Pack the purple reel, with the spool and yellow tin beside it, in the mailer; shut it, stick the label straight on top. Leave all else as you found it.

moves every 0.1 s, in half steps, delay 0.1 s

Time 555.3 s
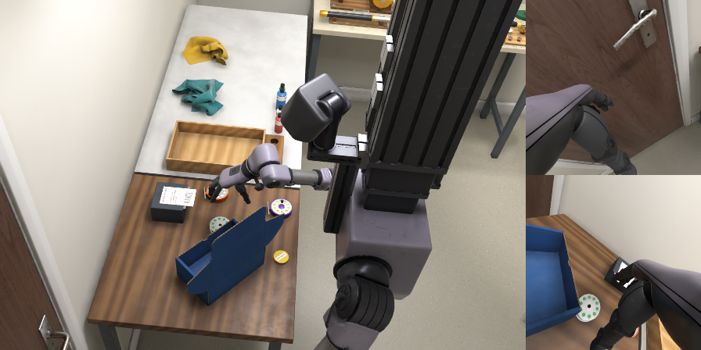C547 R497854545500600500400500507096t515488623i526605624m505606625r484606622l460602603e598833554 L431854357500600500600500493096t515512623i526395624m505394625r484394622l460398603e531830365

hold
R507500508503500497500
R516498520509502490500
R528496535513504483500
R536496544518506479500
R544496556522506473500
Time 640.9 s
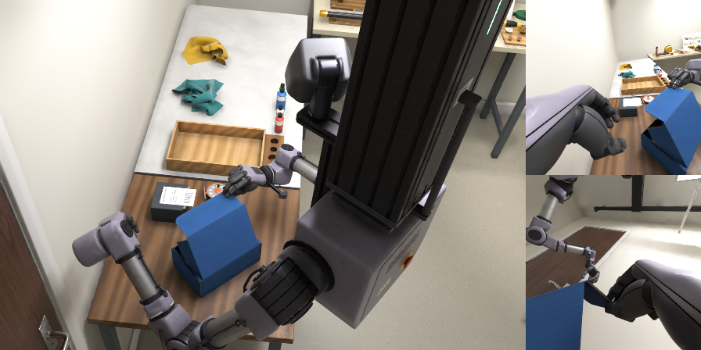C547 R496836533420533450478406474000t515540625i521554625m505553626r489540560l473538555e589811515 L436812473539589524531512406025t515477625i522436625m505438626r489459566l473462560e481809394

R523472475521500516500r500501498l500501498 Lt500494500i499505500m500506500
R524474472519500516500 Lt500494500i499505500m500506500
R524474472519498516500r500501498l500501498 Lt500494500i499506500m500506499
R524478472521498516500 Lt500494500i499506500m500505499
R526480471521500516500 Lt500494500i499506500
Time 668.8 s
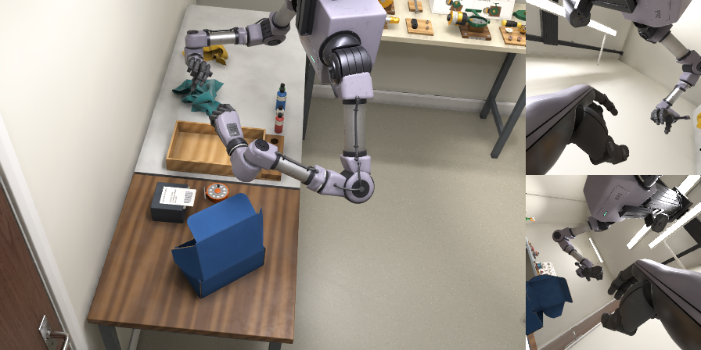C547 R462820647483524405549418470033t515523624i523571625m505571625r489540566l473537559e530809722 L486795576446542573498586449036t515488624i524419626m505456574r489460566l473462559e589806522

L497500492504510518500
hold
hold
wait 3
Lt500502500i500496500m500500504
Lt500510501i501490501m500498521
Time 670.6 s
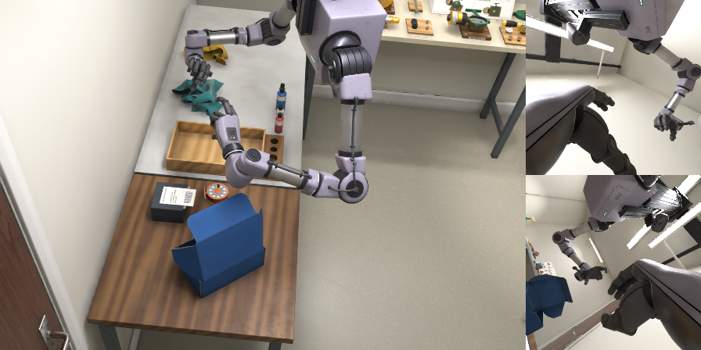C547 R462820647482525405549418470033t515523624i523571625m505571625r489540566l473537559e530809722 L486794575446534577486587452096t515512623i526394624m505394625r489460566l473462559e585807522

B496519485
B495525481
B494531477
B492535473
B491539469
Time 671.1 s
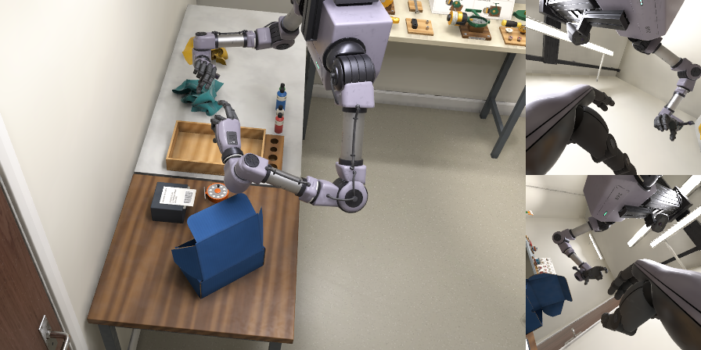C547 R468820644477525406547418467033t515523624i523571625m505571625r489540566l473537559e540809715 L487794570451534580483587453096t515512623i526394624m505393625r489460566l473462559e583807512

B491544465
B491550462
B490554459
B489557456
B488560453
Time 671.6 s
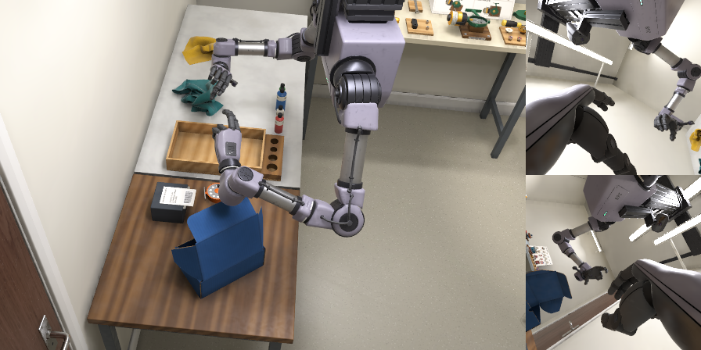C547 R481820635465525410542418461033t515523624i523571625m505571625r489540566l473537559e562809696 L490794559462534586477587456096t515512623i526394624m505393625r489460566l473462559e578807490

B487564451
B487567448
B487570446
B487572444
B487573444
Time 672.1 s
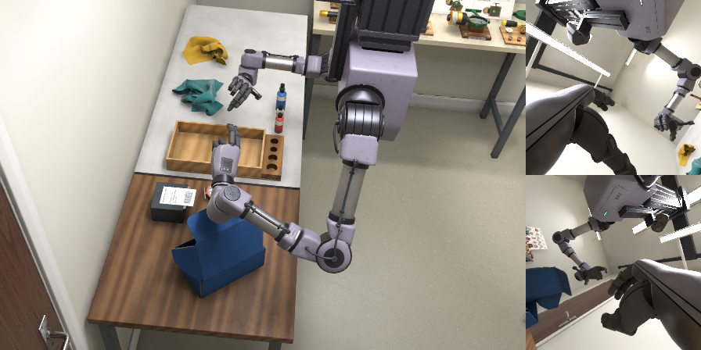C547 R497820620449525418535418454033t515523624i523571625m505571625r489540566l473537559e588809665 L493794544478534591470587460096t515512623i526394624m505393625r489460566l473462559e566807459

B486575442
B486577441
B486577441
B486577441
B486577441
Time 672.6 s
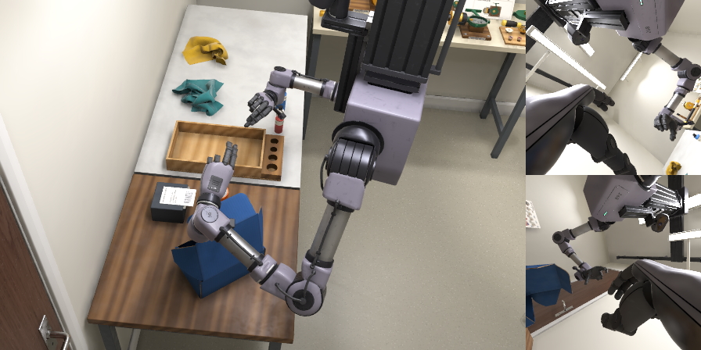C547 R512820599433525430524418448033t515523624i523571625m505571625r489540566l473537559e610809625 L492794526497534594462587468096t515512623i526394624m505393625r489460566l473462559e546807428

B487575442
B487574442
B487573444
B486572445
B487569447
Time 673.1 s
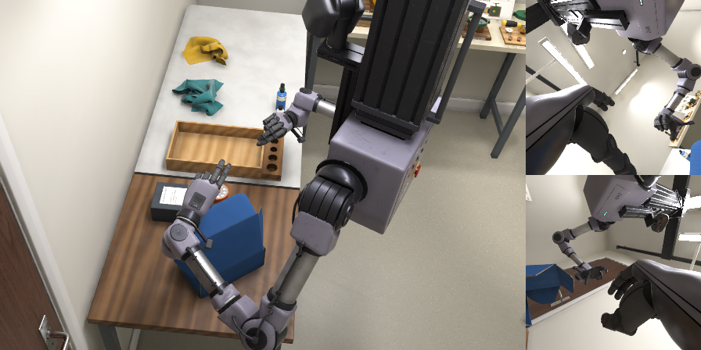C547 R522820576420525445513418444033t515523624i523571625m505571625r489540566l473537559e623809581 L487794508517534592456587476096t515512623i526394624m505393625r489460566l473462559e520807402

B488565450
B488562452
B488559454
B489555457
B490550461
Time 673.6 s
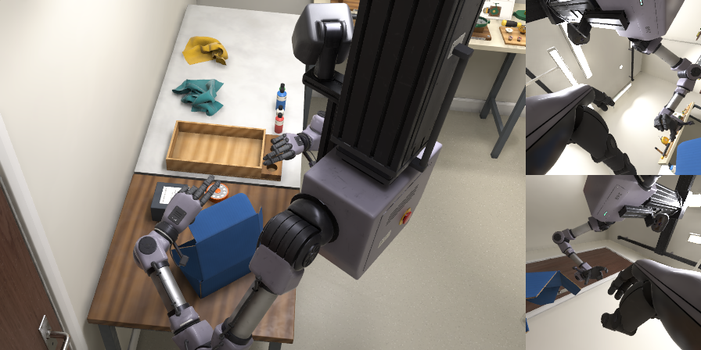C547 R526820554411524460503418443033t515523624i523571625m505571625r489540566l473537559e627809541 L480794494533534588453587484096t515512623i526394624m505393625r489460566l473462559e493807383

B491545465
B492541468
B493537472
B493531477
B494526480
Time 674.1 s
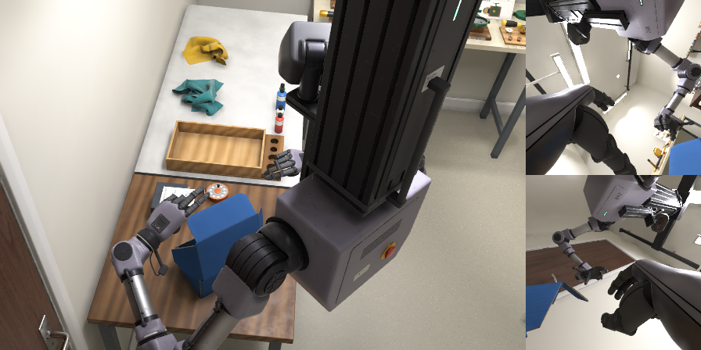C547 R527820539407524472496418443033t515523624i523571625m505571625r489540566l473537559e625809514 L473794485544534583451587490096t515512623i526394624m505393625r489460566l473462559e473807374

B495520484
B497514489
B498509493
hold
hold
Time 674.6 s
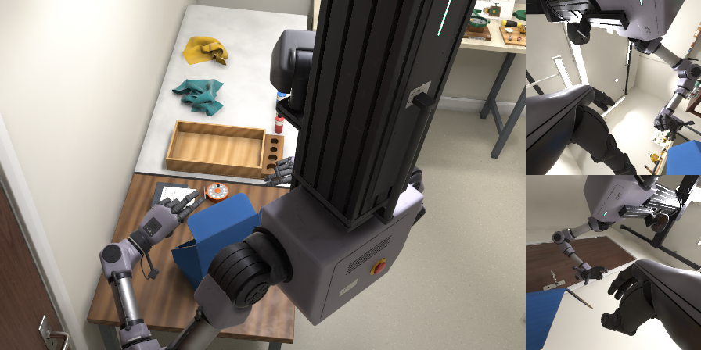C547 R527820533406524477493418443033t515523624i523571625m505571625r489540566l473537559e623809503 L470794482548534581451587493096t515512623i526394624m505393625r489460566l473462559e464807370

hold
hold
R499502498t500499500i500501500m500501500 L499504498i500502501m500501500
R499510485497502497500t500496500i500505500m500504500 L499530496t500496501i499508501m500505500
R498522471493506494500t500492500i501508500m500508500 L500562494t500493501i499509501m500508500
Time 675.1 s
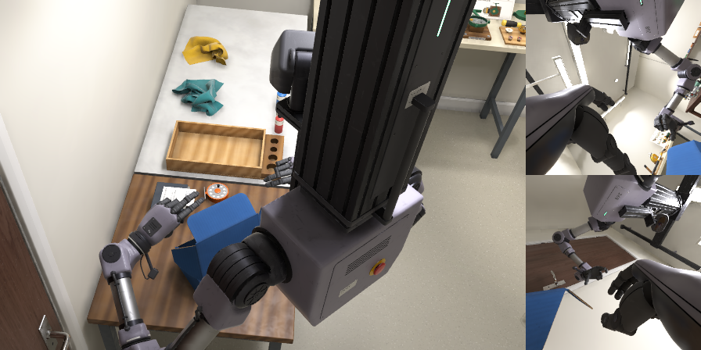C547 R527820533406524477493418443033t515523624i523571625m505571625r489540566l473537559e623809502 L470795482548534581450587493096t515512623i526394624m505393625r489460566l473462559e464807370

R499532458491510493500t501490500i501510500m500510500 L500592489t500491501
R500536453490510491500t501489500i501510500m500511500 L500608487i500504500m500506500
R500540449490510489500t500489500i501510500m500511500 L500620487t500498500i500501500m500502500
R500540449490512489500t500489500i501511500m500511500 L501616487t500494501i500505501m500504501r500500499l500500499
R499536456490510491500t500490500i501509500m500509500 L502602489t500498500i500501500m500502500r500501500l500501500
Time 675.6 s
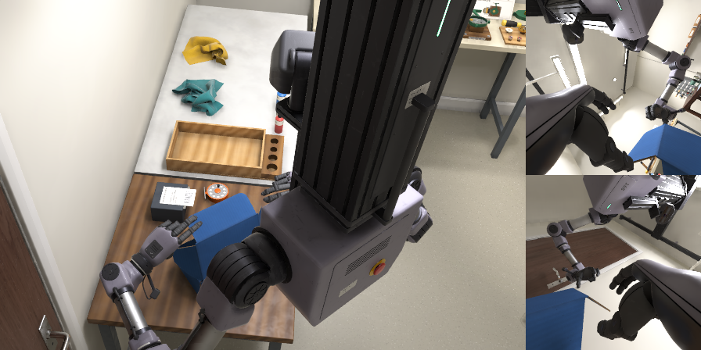C547 R527828523406530482483415450062t515509624i524585625m505585625r489540566l473537559e628811492 L470818479548534581451587493084t515503624i525405625m505403625r489460566l473462559e473813373

R496530465493508492500t500494500 L502580495t500497500i500501500m500502500r500500499l500501500
R484518480496504495500 L504546511t500493500i500503500m500504500r500500498l500500499
R473510495 L507518525t500501500i500499500m500501500r500500501l500499500
R465504504 L508506533r500500501
R465504504 L509504535
